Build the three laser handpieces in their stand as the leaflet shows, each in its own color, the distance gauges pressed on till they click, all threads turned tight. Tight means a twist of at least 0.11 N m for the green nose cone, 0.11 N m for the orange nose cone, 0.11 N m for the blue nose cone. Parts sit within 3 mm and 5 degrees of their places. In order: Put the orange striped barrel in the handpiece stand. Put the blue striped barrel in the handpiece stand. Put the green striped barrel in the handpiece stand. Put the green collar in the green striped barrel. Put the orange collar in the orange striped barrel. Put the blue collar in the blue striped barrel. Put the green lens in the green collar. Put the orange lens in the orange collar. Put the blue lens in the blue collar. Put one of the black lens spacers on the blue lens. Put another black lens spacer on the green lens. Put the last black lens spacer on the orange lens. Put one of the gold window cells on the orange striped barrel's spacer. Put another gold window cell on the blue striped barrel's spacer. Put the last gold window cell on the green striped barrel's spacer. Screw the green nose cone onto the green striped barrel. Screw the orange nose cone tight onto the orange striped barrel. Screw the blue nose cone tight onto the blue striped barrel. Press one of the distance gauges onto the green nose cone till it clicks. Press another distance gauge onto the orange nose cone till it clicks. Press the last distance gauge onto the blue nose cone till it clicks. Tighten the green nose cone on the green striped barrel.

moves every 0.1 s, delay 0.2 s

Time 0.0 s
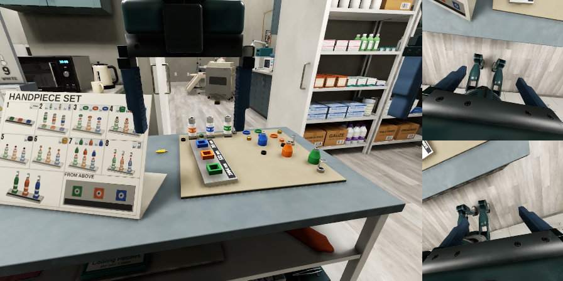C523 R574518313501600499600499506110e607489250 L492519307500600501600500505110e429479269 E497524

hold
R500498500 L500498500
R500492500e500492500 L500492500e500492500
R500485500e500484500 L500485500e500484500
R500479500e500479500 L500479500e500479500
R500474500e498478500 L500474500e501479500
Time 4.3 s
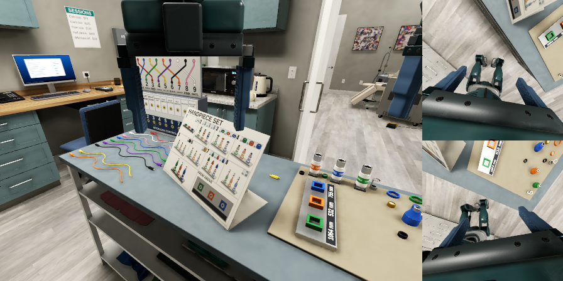C523 R574518313501600499600499506110e606489250 L492519307500600501600500505110e429479269 E497524

B497469577
B497471573
B497473570
B497474567
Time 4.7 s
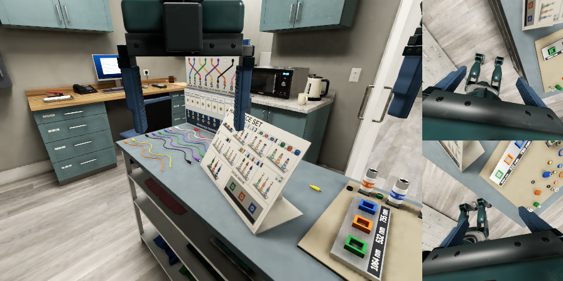C523 R574518313501600499600499506110e606489250 L492519307500600501600500505110e429479269 E497524

B497476561
B497478556
B497480552
B497482545
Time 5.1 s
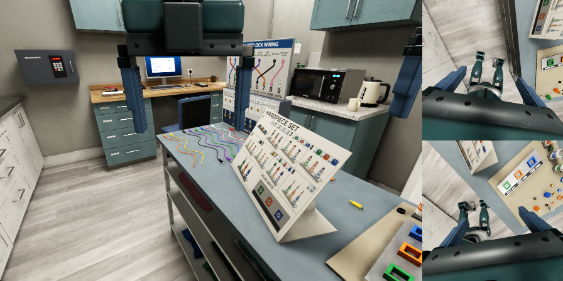C523 R574518313501600499600499506110e606489251 L492519307500600501600500505110e429479269 E497524

B498485538
B498488532
B499490525
B499493518
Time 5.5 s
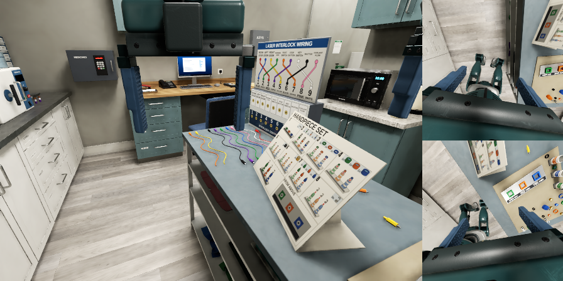C523 R574518313501600499600499506110e606489251 L492519307500600501600500505110e429479269 E497524

B499496510
hold
hold
hold
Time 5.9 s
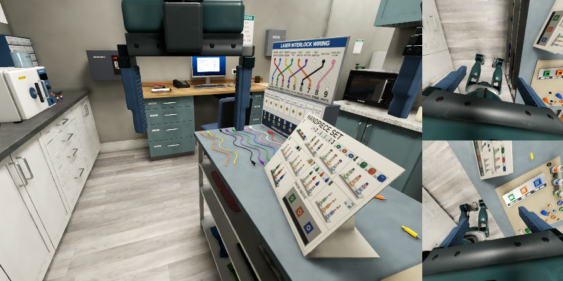C523 R574518313501600499600499506110e606489250 L492519307500600501600500505110e429479269 E497524

hold
E496501
E477507
E446517
E413528
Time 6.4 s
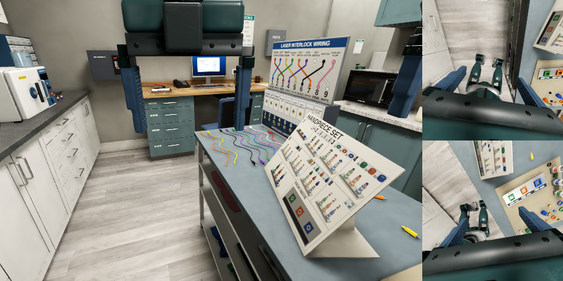C523 R574518313501600499600499506110e606489251 L492519307500600501600500505110e429479269 E497524

E388536
E379539
E387536
E412528
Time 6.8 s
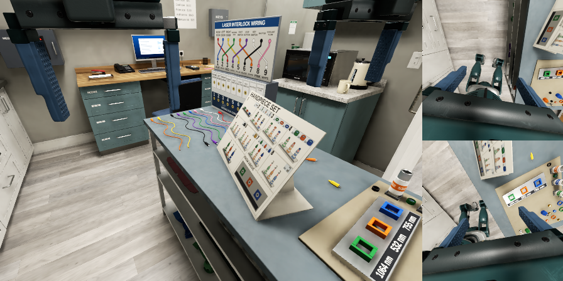C529 R544516333501600499593499536110e594487283 L467517302500600501593500536110e420477246 E479530

E447517
hold
hold
hold
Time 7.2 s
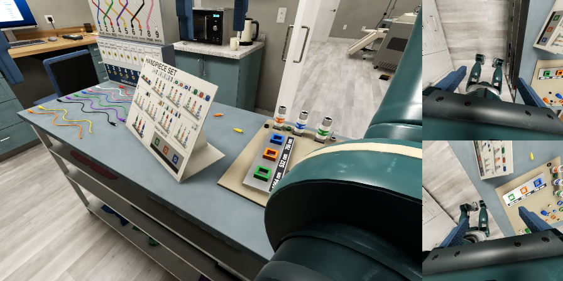C537 R498513344501600500571499571110e563484319 L440514285499600501571500571110e419474214 E455537

hold
hold
hold
R503499504500501500500
R507499509500504500500
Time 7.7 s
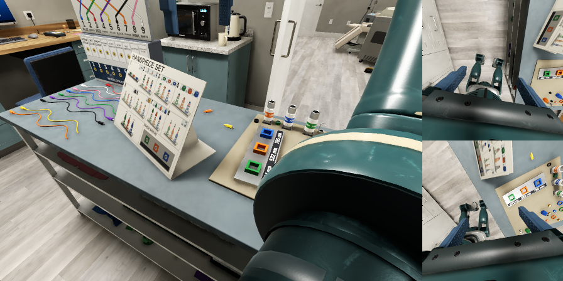C537 R495513344501600500568499573110e561484321 L438514283499600501569500573110e419474212 E453538

R514506518500510500500
R520514526500515500500
R522518529500518500500
R522518529500518500500
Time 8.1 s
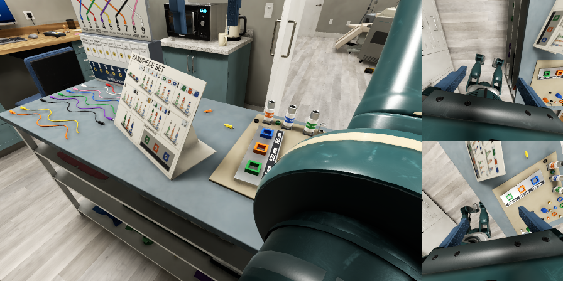C537 R499514350501600500576499565110e562485322 L438514283499600501569500573110e420474212 E453538

R522519529500519500500
R522519529500519500500
R523520529500518500500
R523519529501518500500
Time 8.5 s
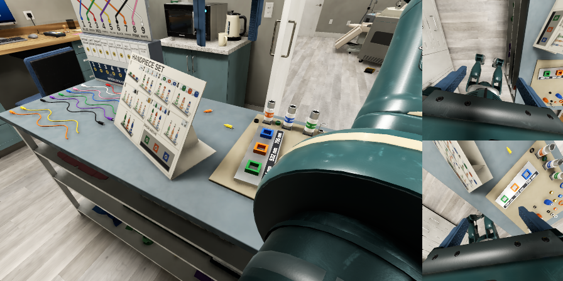C537 R507521360501600499589500545110e568491324 L438514283499600501569500573110e419474212 E453538

R522519529501518500500
R522519529500518500460
R522519529500518500460
R522519529501519500460
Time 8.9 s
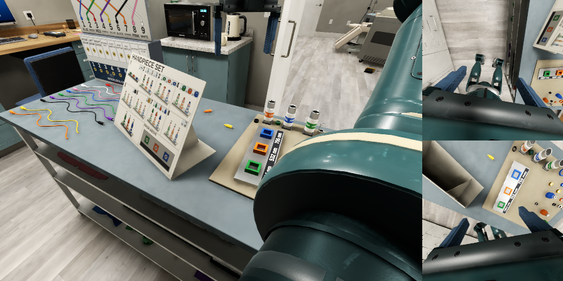C537 R519531375500600500599500515109e572497327 L438514283499600501569500573110e419474212 E453538

R522519528501518499460
R522519528500518499460
R522519529500518500500
R522520529500518500500
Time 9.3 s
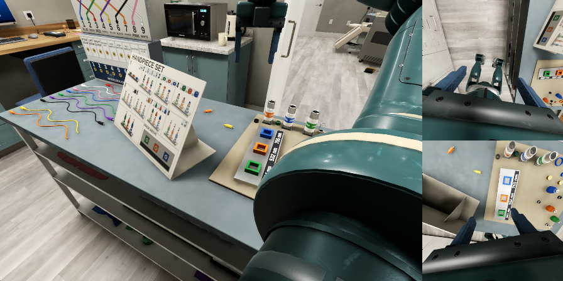C537 R528539387500600500599500487073e573502329 L438514283499600501569500573110e419474212 E453538

R522520529501518500500
R522519528501518500500
R522518528501518500500
R522518529501518500500
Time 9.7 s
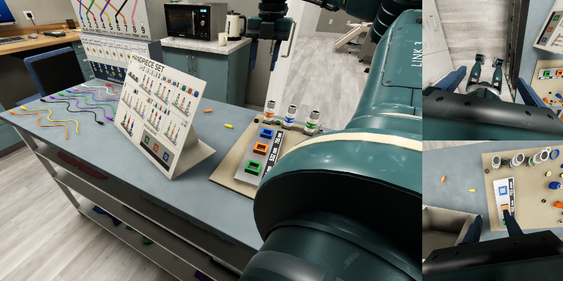C537 R537547399500600500593500463046e571505333 L438514283499600501569500573110e419474212 E453538

R521519529500518500500
R521520528500518499500
R519520526501517499500
R518519523501516500500
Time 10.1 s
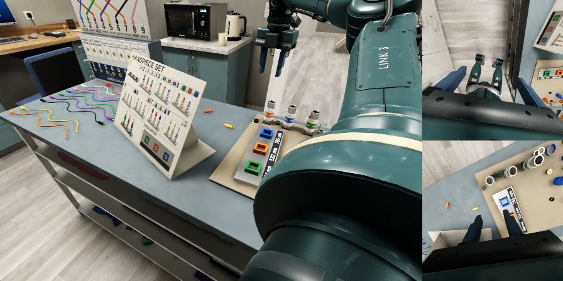C537 R548556413500600499577500436046e564508339 L438514283499600501569500573110e419474212 E453538

R514518518500512500500
R508516512500507500500
R504510507501503500500
hold
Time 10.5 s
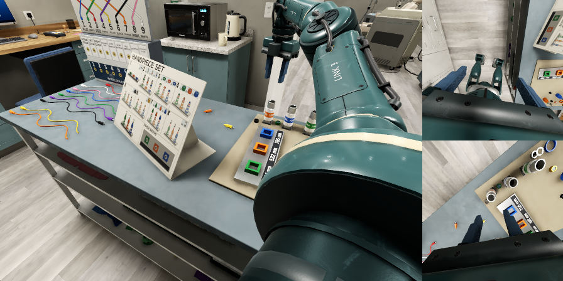C537 R555565421500600499562499422046e552518346 L438514283499600501569500573110e419474212 E453538

R501500500
hold
hold
B501498500
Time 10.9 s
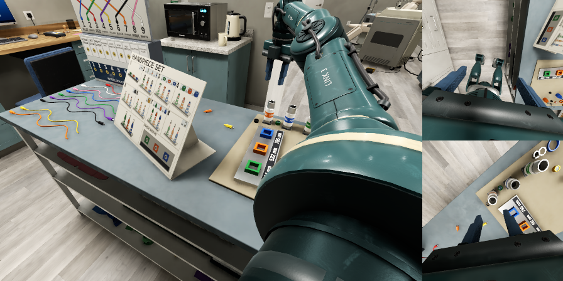C537 R555566422500600500561500421046e549521348 L438514283499600501569500573110e419474212 E453538

B503494501
B504491502
B503493501
hold
hold
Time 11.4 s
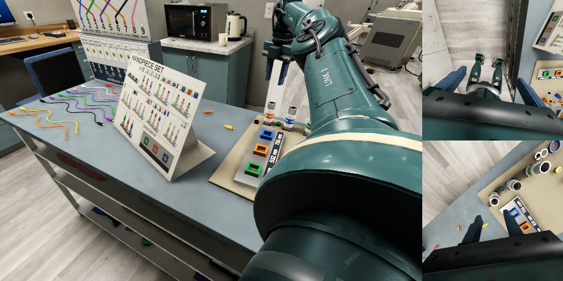C537 R556566422500600500561500421046e549521348 L438514283499600501569500573110e420474212 E453538

hold
hold
hold
hold
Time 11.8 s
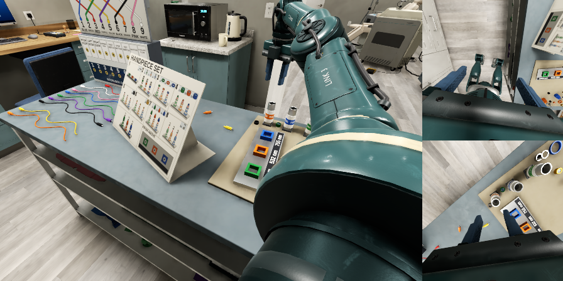C537 R556566422500600500561500421046e549521348 L438514283499600501569500573110e420474212 E453538

R501503499500502500500
R502507499500505500500
R504515498500511500500
R504522497500515500500
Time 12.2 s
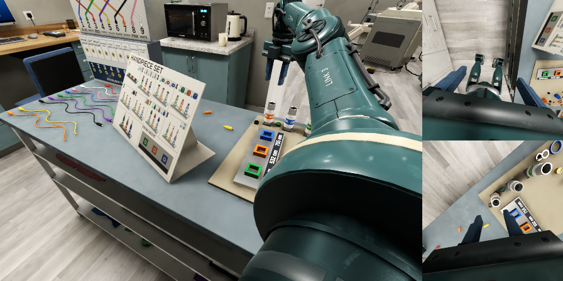C537 R556567422500600500560500420046e550521348 L438514283499600501569500573110e420474212 E453538

R504526497500516500500
R503526498500516500500
R502522498500511500500
R501515499500506500500
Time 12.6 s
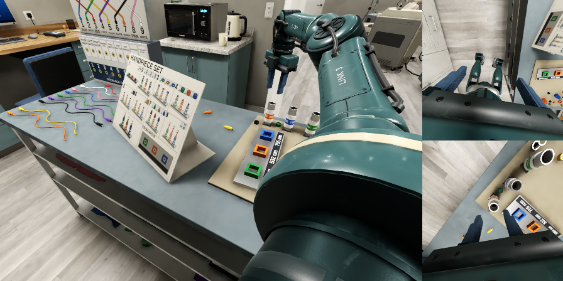C537 R557575421500600500543500410046e557520346 L438514283499600501569500573110e419474212 E453538

R500507500
R500502500
hold
R500500500
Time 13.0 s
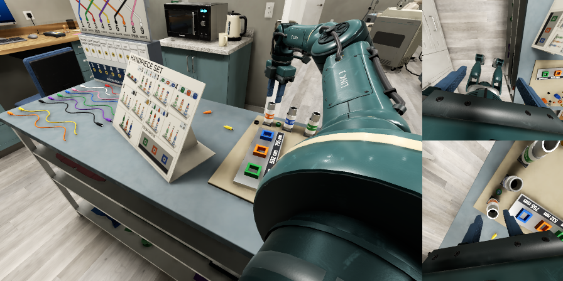C537 R558583421501600500532500405046e558522346 L438514283499600501569500573110e419474212 E453538

R500501500
R500507500
R500516500
R500527500
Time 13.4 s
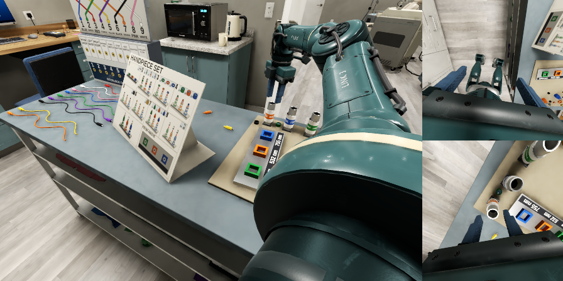C537 R558583421500600500532500405046e559522346 L438514283499600501569500573110e419474212 E453538

R500534500
R500529500
R500518501
R500508500
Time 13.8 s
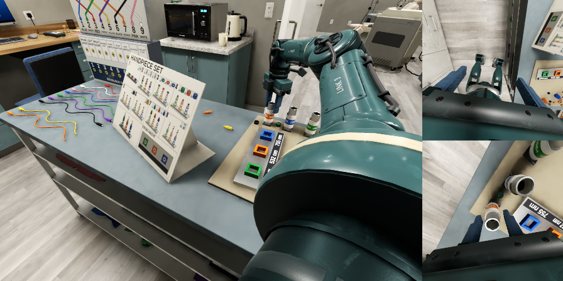C537 R558595420501600500532499405046e559526346 L438514283499600501569500573110e419474212 E453538

hold
hold
R500500500500500500479
hold
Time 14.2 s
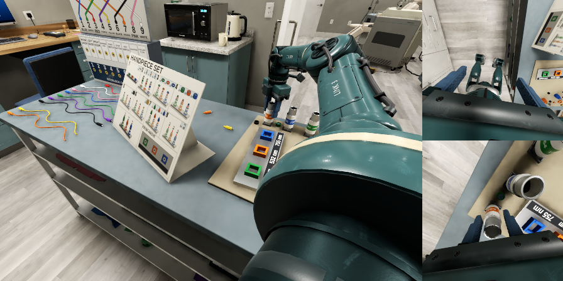C537 R558598420500600500532500405046e559528347 L438514283499600501569500573110e419474212 E453538

hold
hold
R500499500
R500494500
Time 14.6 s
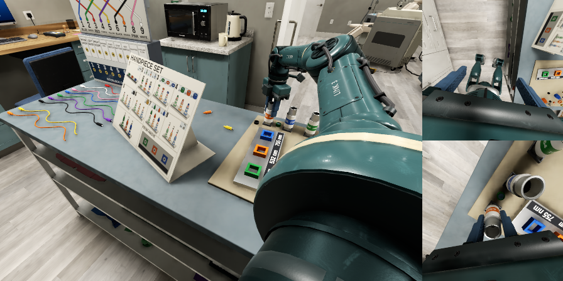C537 R558598420500600500532500405033e559528347 L438514283499600501569500573110e419474212 E453538

R499487499
R496482490e519487490
R494479481500499500500
R492481475500498501500
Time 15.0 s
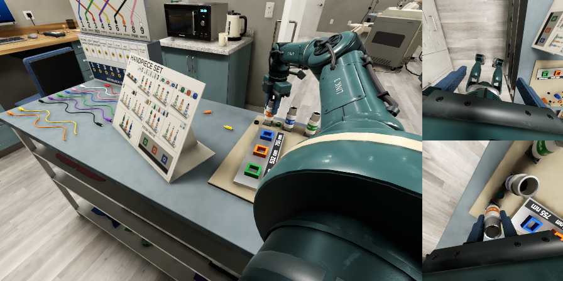C537 R558595420501600500532500405033e559527346 L438514283499600501569500573110e420474212 E453538

R491488473
R490493473499499500500
R489494473499499500500e524502483
R487494471500498500500e519492483
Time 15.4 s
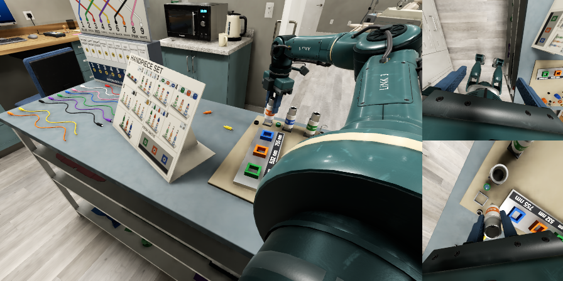C537 R554589411500600501534501406033e573522339 L438514283499600501569500573110e419474212 E453538

R487494468500498500500e514480482
R488494465500498501500e512476481
R487494460e512477479
R485494455499498500500
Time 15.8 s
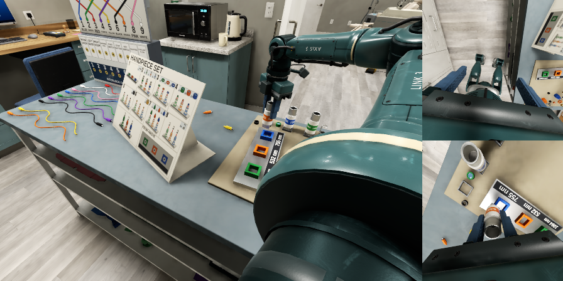C537 R549586396501600501537500407033e582519331 L438514283499600501569500573110e419474212 E453538

R484495455499498500500
R486496460499498500500
R490499472
R494501483
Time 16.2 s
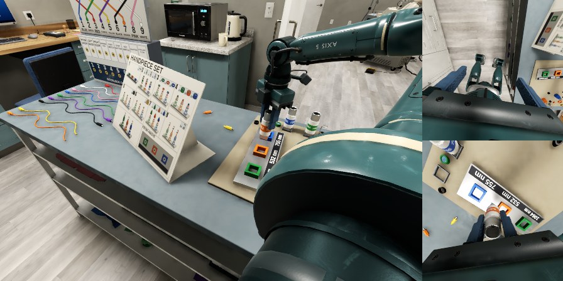C537 R542584377500600500539500408033e587508322 L438514283499600501569500573110e420474212 E453538

R497500493
R499499499
hold
hold
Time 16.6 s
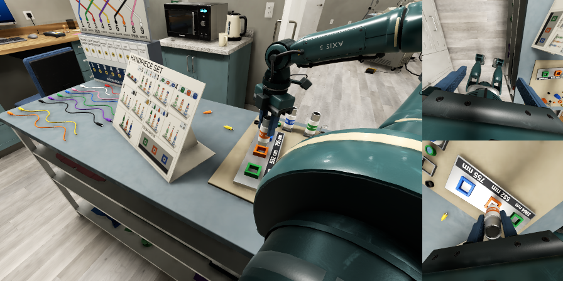C537 R540584370500600500540500408033e587505318 L438514283499600501569500573110e419474212 E453538

R499507500
R499514500
R500517500
R500516500
R500514500
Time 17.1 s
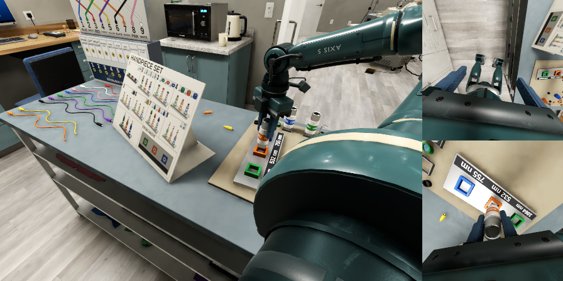C537 R540587370500600500540500408033e587506319 L438514283499600501569500573110e419474212 E453538

R500512500
R500507500
hold
hold
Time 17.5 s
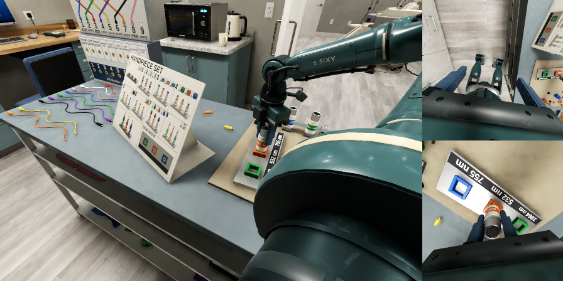C537 R540594370500600500540500408033e587508321 L438514283499600501569500573110e419474212 E453538

R500500500500500500510
hold
hold
hold
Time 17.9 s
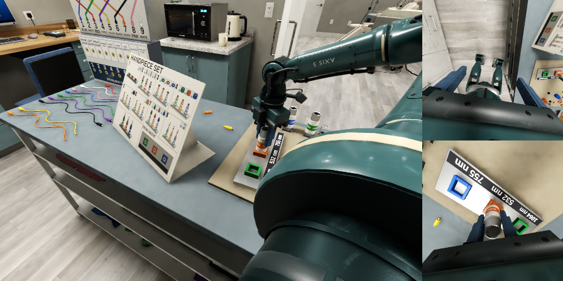C537 R540594370500600500540500408034e587508321 L438514283499600501569500573110e419474212 E453538

R500496500
R500490500
R500478500
R501465501500501500500
